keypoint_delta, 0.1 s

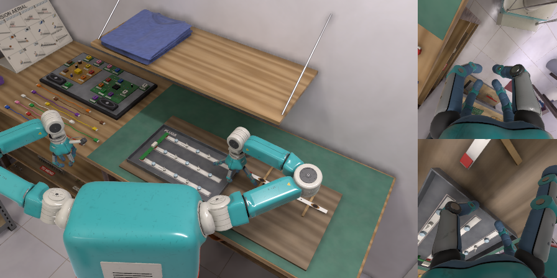R 137 1219 993, 0 100 0, -54 0 -84, 43, tips 0 -28 123, 96 0 109, 0 28 123, -95 0 110. L -539 1169 1009, 0 100 0, 80 0 -61, 29, tips 0 21 123, 21 0 123, 0 -21 123, -21 0 123. Base. Camera 2116, 2 71 70, 100 -3 0

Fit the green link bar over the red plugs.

R515499495503501503498501495t500500500i500500501m500500500r498500498 L500500500504500497496500503t500500500i500500500m500499500r500500500 B500500500
